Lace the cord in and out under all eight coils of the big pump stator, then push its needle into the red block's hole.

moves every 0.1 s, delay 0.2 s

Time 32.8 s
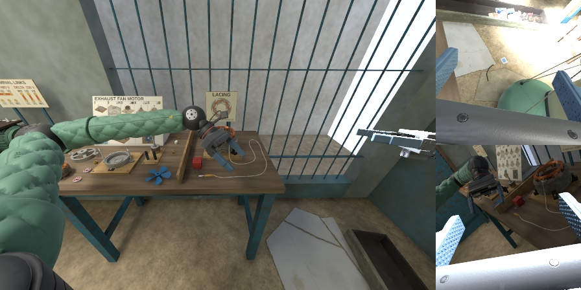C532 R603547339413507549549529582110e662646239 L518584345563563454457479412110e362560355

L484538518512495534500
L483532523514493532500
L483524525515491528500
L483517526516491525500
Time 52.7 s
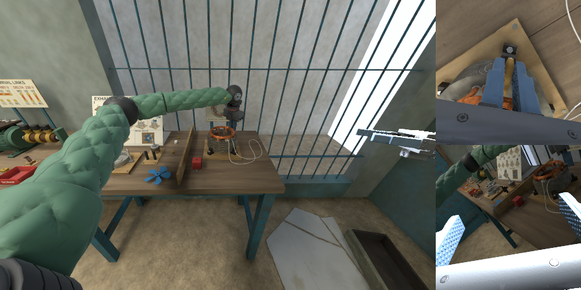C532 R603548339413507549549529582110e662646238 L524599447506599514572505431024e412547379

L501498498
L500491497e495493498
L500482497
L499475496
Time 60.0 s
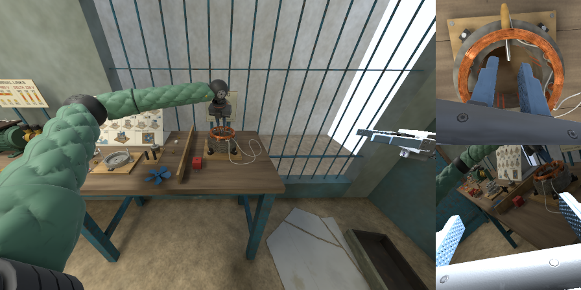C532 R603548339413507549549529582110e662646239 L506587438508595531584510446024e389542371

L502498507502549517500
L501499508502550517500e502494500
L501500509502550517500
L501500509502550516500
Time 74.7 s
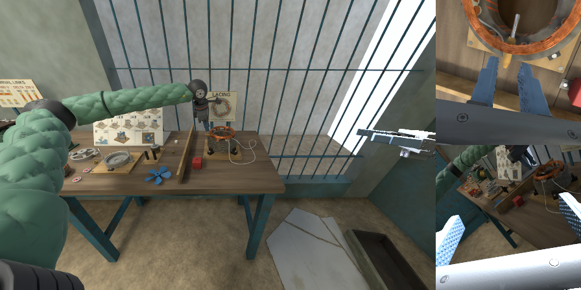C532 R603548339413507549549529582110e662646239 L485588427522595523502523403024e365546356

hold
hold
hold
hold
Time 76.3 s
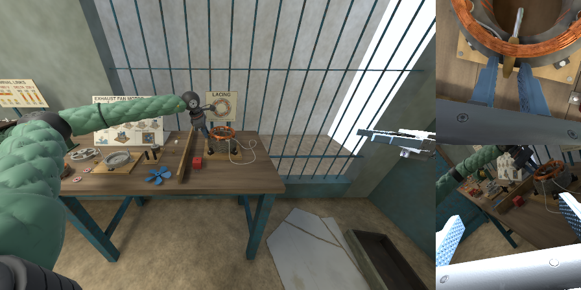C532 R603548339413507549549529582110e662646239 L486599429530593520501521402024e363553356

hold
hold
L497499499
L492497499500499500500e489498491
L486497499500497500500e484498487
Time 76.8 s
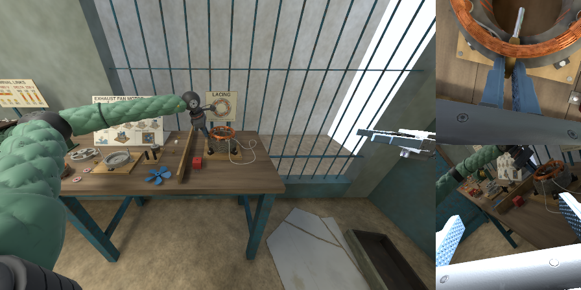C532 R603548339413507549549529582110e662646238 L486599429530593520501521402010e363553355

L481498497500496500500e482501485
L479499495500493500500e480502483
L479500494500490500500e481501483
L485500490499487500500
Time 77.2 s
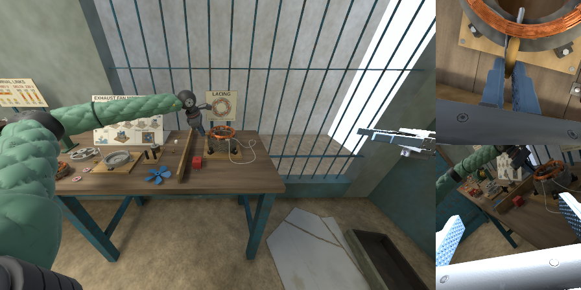C532 R603547339413507549549529582110e662646239 L478598428529593522508521402010e357552350

L491499486499485500500
L498500481499484500500
L502500479499485500500
L503500486499491500500
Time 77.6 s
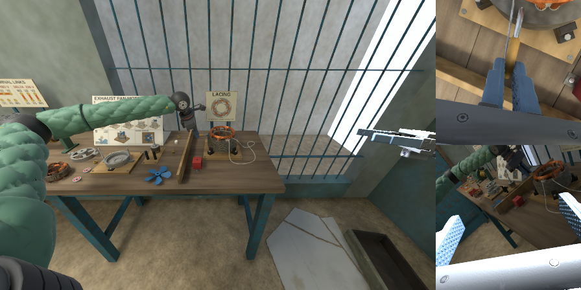C532 R604547339413507549549529582110e662646239 L473598424525593526526520405010e353552346

hold
hold
hold
hold
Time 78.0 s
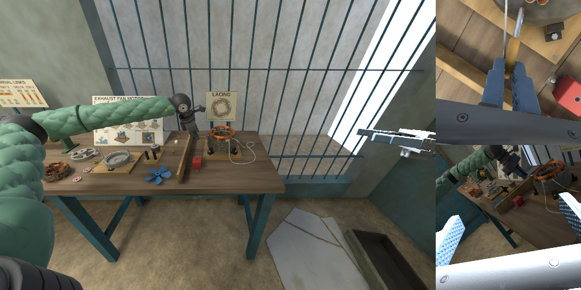C532 R603547339413507549549529582110e662646239 L474598419522593528536518409010e352551346

hold
hold
L502500500
hold
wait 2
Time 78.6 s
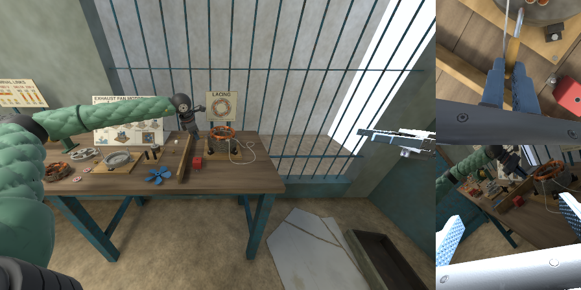C532 R604547339413507549549529582110e662646239 L474598419522593528536518409010e353551346

L506500487500492500500
L511500475499485500500
L515500472499483500500
L516500475499483499500
L516500482499484499500e507496506
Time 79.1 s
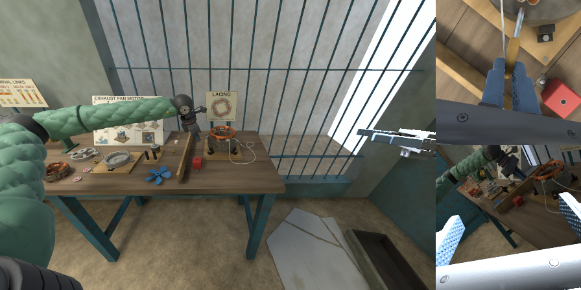C532 R604547339413507549549529582110e662646239 L477598412518594530549518415010e354551348

L516500489499485500500
L515500499499489500500
L515501506499493500500
L515500512500496500500
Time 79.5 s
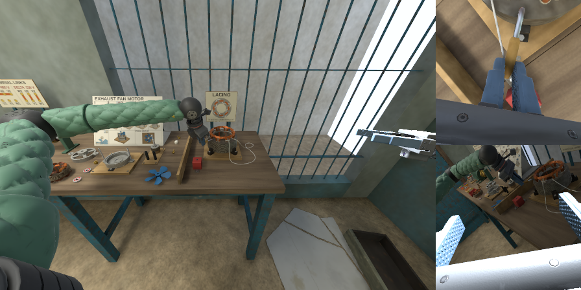C532 R603548339413507549549529582110e662646239 L484599406512594532568516428010e360550353

L516500514
L514500514
L512500512
L508501508
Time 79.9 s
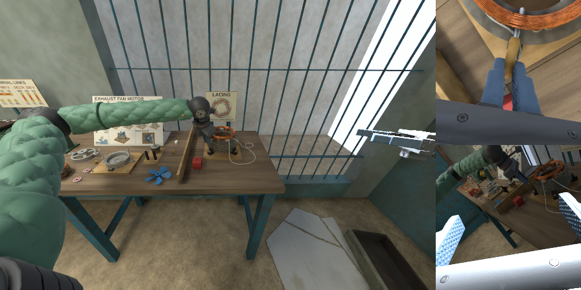C532 R603548339413507549549529582110e662646238 L490599412510594532571516432010e367550358

L506502503500500500514
L503502501
hold
hold
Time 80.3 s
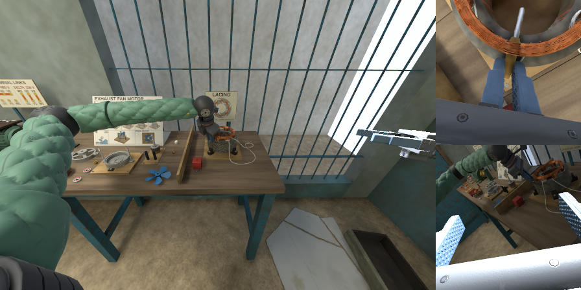C532 R603548339413507549549529582110e662646239 L493599414510594532571516432024e369550360

L500499499
L500492497
L499484494e493492494
L498477491
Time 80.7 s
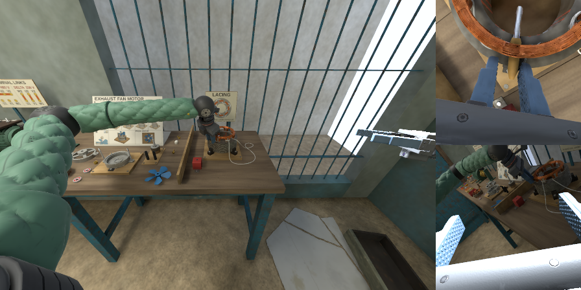C532 R603548339413507549549529582110e662646238 L492598414510594532571516432024e369549360

L499475491500500501495
L504480499497499505500
L511487507493498510500
L516494513492497513500
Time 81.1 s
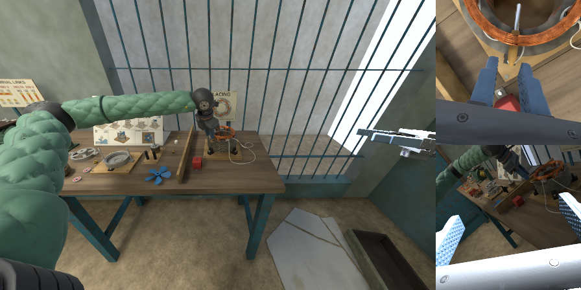C532 R603547339413507549549529582110e662646239 L492588412507595531571517432024e370544360

L518498516492497513500
L519502516492497513500
L518504515492497513500
L516505513493497513500e537492515
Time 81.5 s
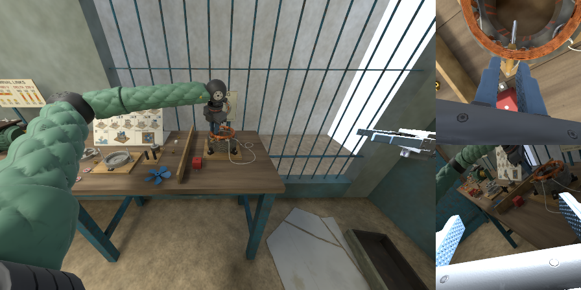C532 R603547339413507549549529582110e662646239 L498586417491598520571521432019e389539370

L513505510493497512500e533487511
L508503505496498507500e519488505
hold
hold
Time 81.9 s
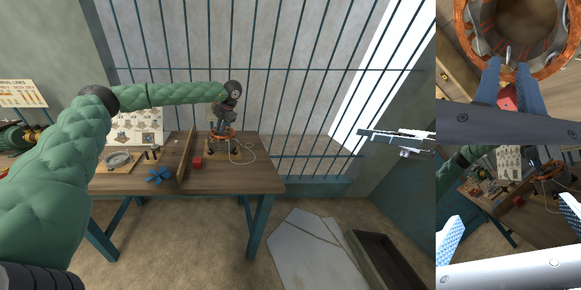C532 R603548339413507549549529582110e662646238 L504589423472596508569526433019e404534375

hold
L497511499500494500500
L493521499500488500500
L492522500500491500500
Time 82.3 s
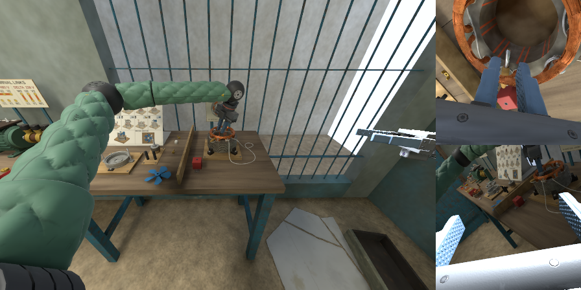C532 R603548339413507549549529582110e662646239 L504590423472596508570526434019e404535376

L494517500
L497511499
L499506499
L500502499
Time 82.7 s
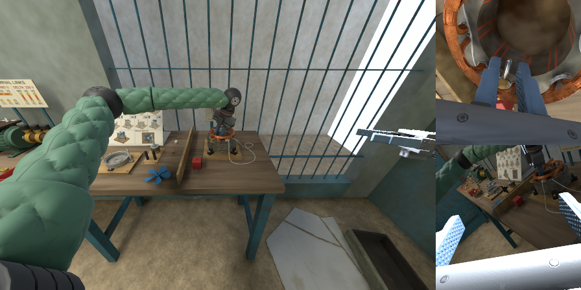C532 R603548339413507549549529582110e662646238 L501599423471596504577526442019e402539375

L500500499
L500499499500500500481
hold
hold
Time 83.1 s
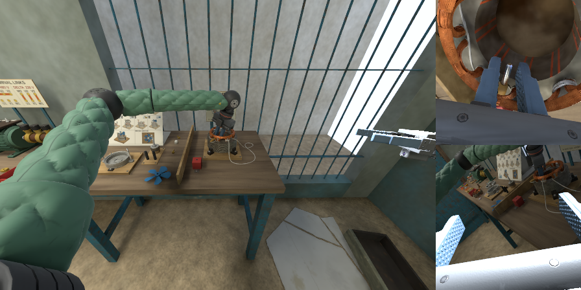C532 R603548339413507549549529582110e662646239 L501600423471596504577526441019e401540375

hold
hold
hold
L502499499500501500500
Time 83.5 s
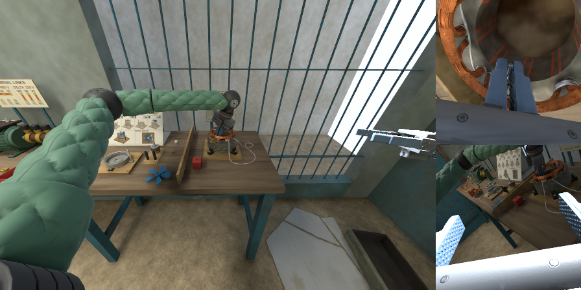C532 R603548339413507549549529582110e662646239 L501600423471596504577526441005e401540375

L505498502500507500500
L508497506500511500500
L513497511501508500500
L516498515
L515500514500499500500
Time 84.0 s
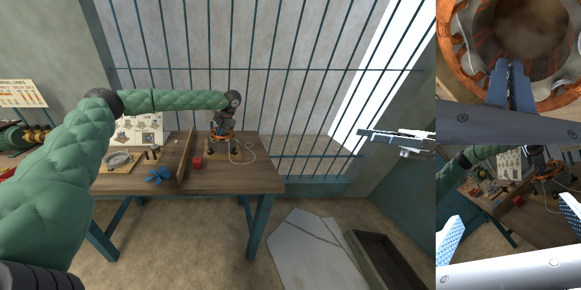C532 R603548339413507549549529582110e662646239 L504599426472596508570526433005e405539377

L511500511499497499500
L509499508498494498500
L506499506498491497500
L503500505497488495500
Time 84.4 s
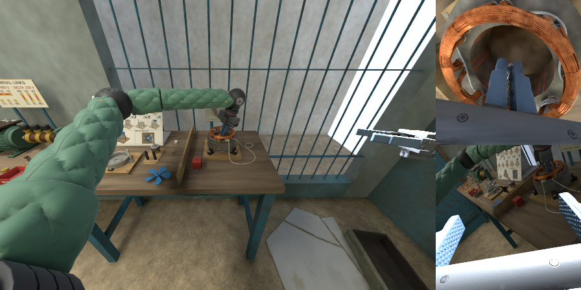C532 R603548339413507549549529582110e662646239 L509599432473596505573524436005e411540378

L501500503496486494500e494505499
L500499501497490496500
hold
hold
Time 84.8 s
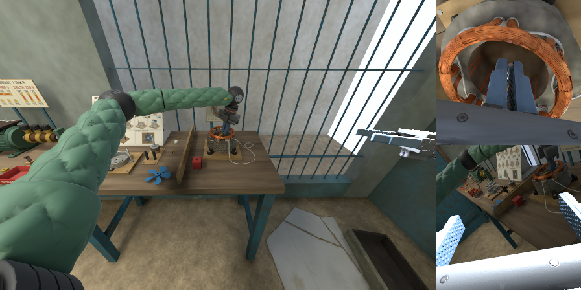C532 R603547339413507549549529582110e662646239 L510599434480598496585515449005e411541379

hold
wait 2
L500500498
hold
hold
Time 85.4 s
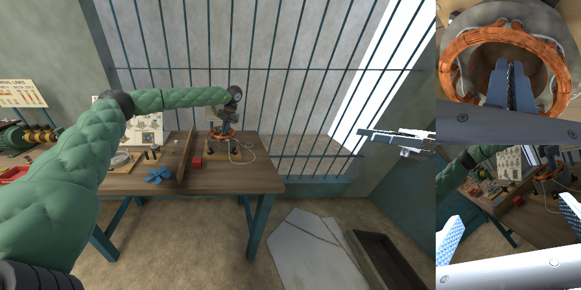C532 R603547339413507549549529582110e662646239 L510599434480598496585515449005e411541379

L500499499
hold
L500499499500499500500
L500499500499492497500
L499499501498485494500
L498499500497482492500
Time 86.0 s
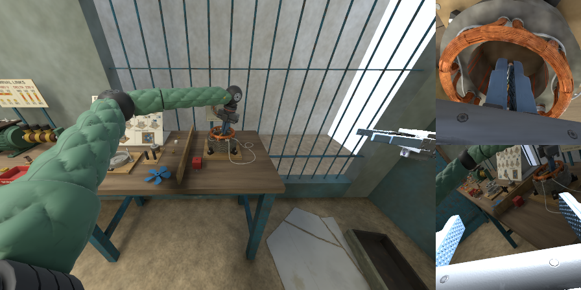C532 R603547339413507549549529582110e662646239 L509598434482598494588513454005e410542378

L498499500497481492500
L498500499498481492500
L498500498498482491500
L498499496499484492500
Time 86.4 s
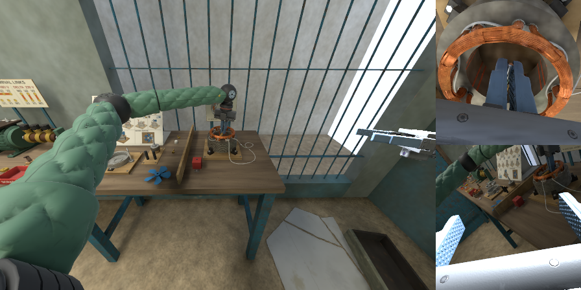C532 R603547339413507549549529582110e662646238 L508599434497599487598501480005e404546377

L498499494499486493500
L500499490500490496500
L500500487500495498500
L501500483500498499500
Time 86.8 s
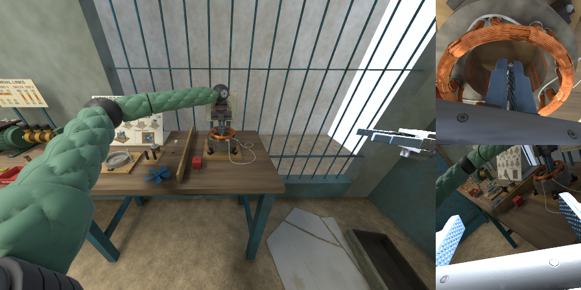C532 R603547339413507549549529582110e662646238 L507598432509599486600491500005e397548374

L501500480
L501499476e486499494
L501500476e487497494
L501501482
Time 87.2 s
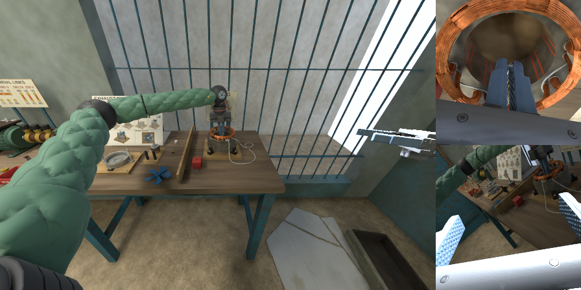C532 R603548339413507549549529582110e662646238 L507599424511599487599490502005e392548373

L501502491500500500514
L500500497
hold
hold
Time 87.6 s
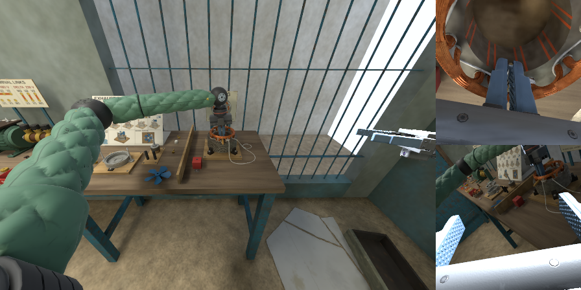C532 R603547339413507549549529582110e662646239 L508599419511599487599490502006e391548372

L501498499
L500491500
L499482501
L498475502
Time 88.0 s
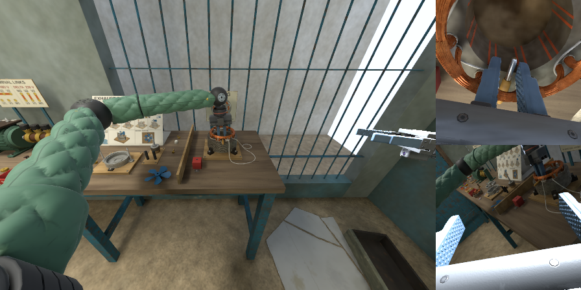C532 R603547339413507549549529582110e662646239 L507599419511599487599490502019e391547372

L498474502501500500505
L500481498509500501500
L501489493518499502500
L501493489522499502500
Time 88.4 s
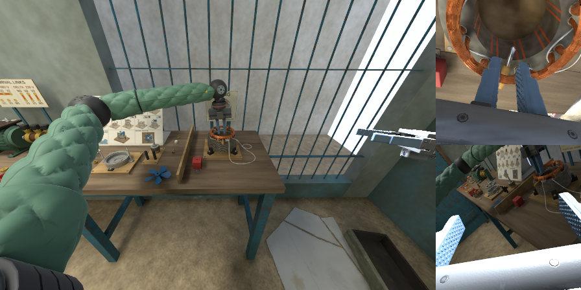C532 R603547339413507549549529582110e662646239 L506589420511599489599490502020e390543371

L501495487522499502500
L501498486522499503500
L502500486522499503500e486493492
L503501485523499502500
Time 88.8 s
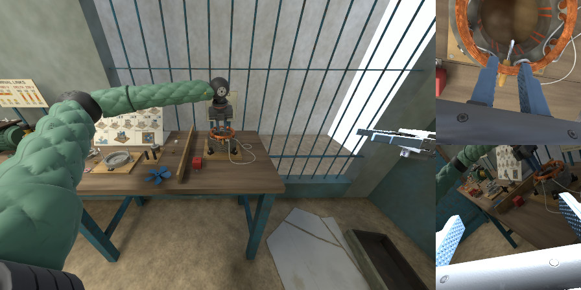C532 R603547339413507549549529582110e662646239 L507586415507597525600493501024e384539368

L502500485522499502500
L501503485521499502500
L502503487522499503500
L502504487522499503500e500501500
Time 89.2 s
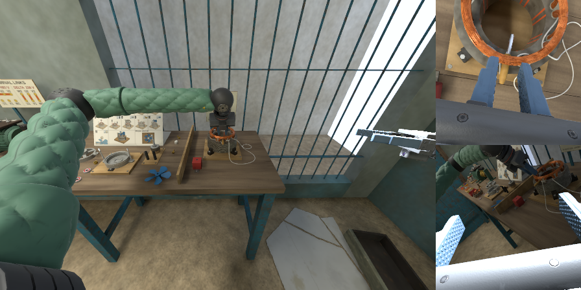C532 R603548339413507549549529582110e662646239 L507587409503583556600496500024e383538367

L502504488522499502500e502502501
L501504490522499502500e504504502
L501504491521499502500
L501503495513499501500
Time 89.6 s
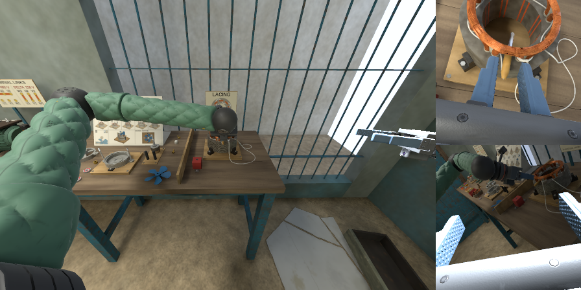C532 R603547339413507549549529582110e662646239 L507588405500563578600499501024e386538369

hold
hold
hold
hold
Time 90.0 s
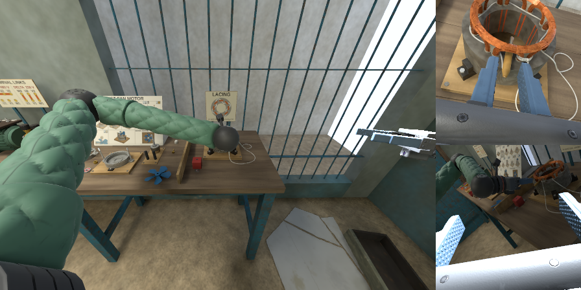C532 R603547339413507549549529582110e662646239 L507589403498550587600500502024e388539370

hold
L502500500
hold
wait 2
L502511506500502501500
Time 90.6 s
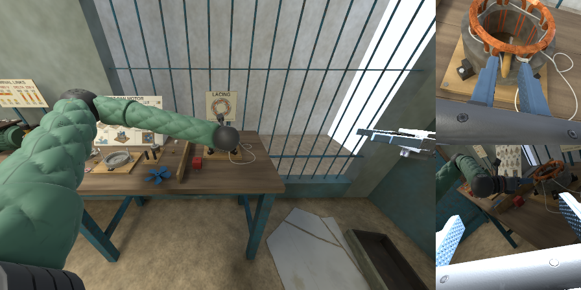C532 R603547339413507549549529582110e662646239 L508589403498550587600500502024e388539370

L502521512500503501500
L501522513500502500500
L500518510
L501511505e494504498
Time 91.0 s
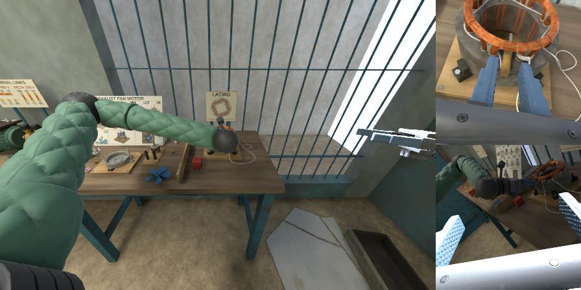C532 R603547339413507549549529582110e662646239 L508595407500550587600501499024e387543370

L501506502
L501503500
hold
hold
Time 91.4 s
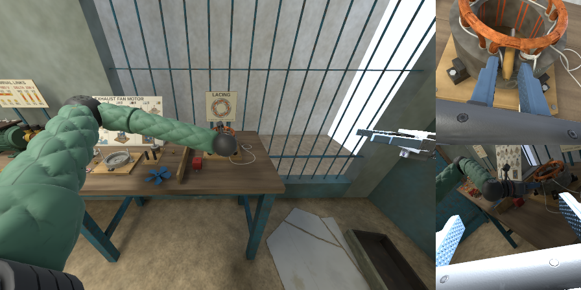C532 R603548339413507549549529582110e662646239 L508599409501550587600500499024e388545370

L501500500500500500476
hold
hold
hold
L501500500
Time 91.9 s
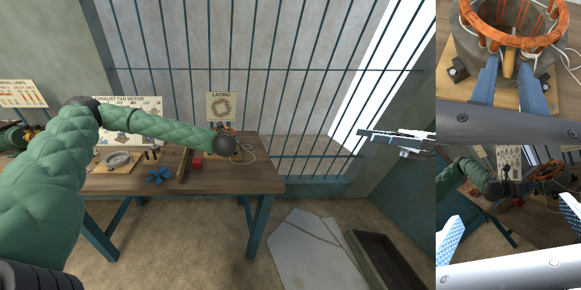C532 R603548339413507549549529582110e662646239 L508599409501550587600500499011e388545371

hold
L500499497
L500498493500498500500
L500497486500497500500
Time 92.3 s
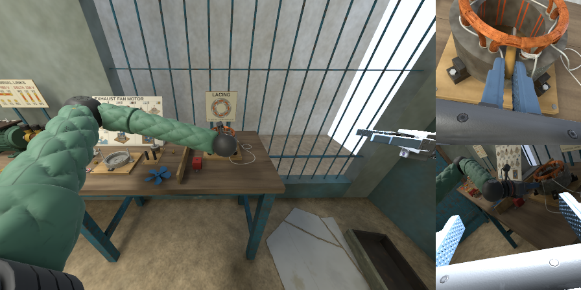C532 R603548339413507549549529582110e662646239 L508599408501550587600500499011e387545370

L501498479
L502498473e500498499
L502498469e501497500
L502496470e502498500
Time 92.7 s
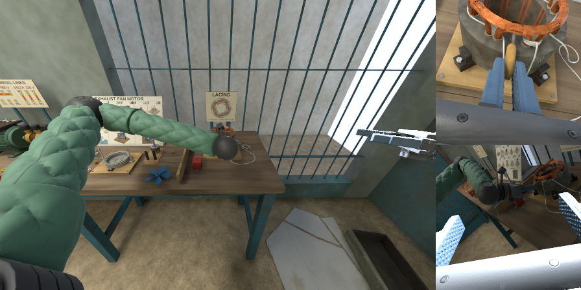C532 R603547339413507549549529582110e662645239 L508597398499550587600500501011e390543371

L501493478
L500495487
hold
L501500499
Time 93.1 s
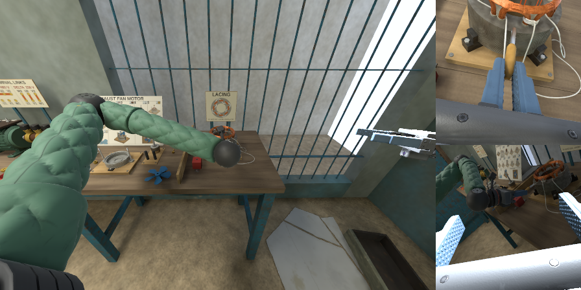C532 R603547339413507549549529582110e662646239 L508595390499550587600500502011e391543372

hold
hold
L509492492498499497500
L518483485496498494500
L529473482494497491500e518491506
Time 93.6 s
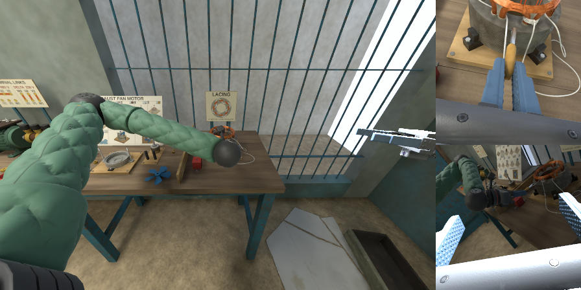C532 R603547339413507549549529582110e662646239 L509594389499551586600498502011e393543373

L536465484492495487500e522489507
L541460487491494486500e525489508
L543458490491494486500e528488507
L545456491491494486500e529488507
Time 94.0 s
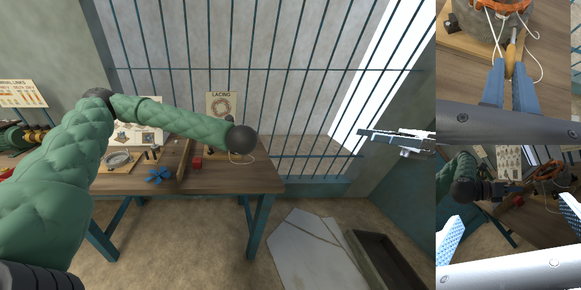C532 R603548339413507549549529582110e662646239 L526578382504561579597479512011e405538377

L545456493490494486500e529490506
L544456494490493486500e528481503
L544456495490493487500e527467498
L545455495490493488500e528471498
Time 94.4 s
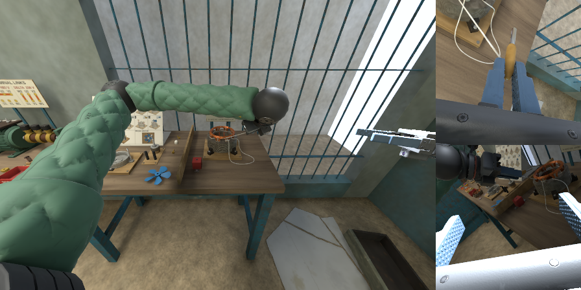C532 R603548339413507549549529582110e662646239 L543561379509570570590464524011e421531380

L544455496490492488500e530483500
L544456497490492488500e532488500
L543456498490492488500e532489499
L543456498489491489500e534489498
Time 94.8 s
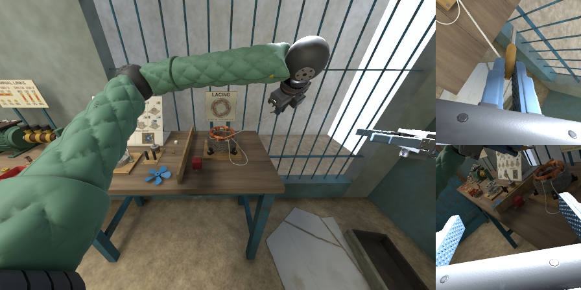C532 R603548339413507549549529582110e661646239 L562541378515579560579454541011e438520379

L544455498489491490500e532475492
L544456498489491490500e529466487
L544455497489491490500e531473488
L544455498489490491500
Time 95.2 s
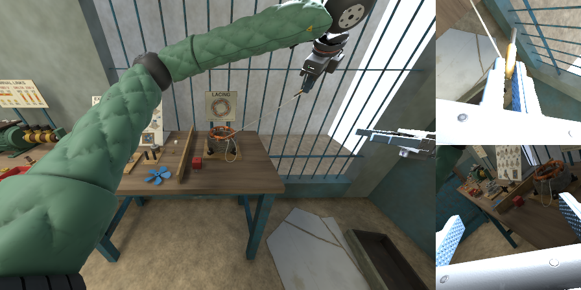C532 R603548339413507549549529582110e661646239 L581521377520586548564452560011e454510376

L543456500489490491500
L544456500488490492500
L544455499488490492500
L541458498490491493500
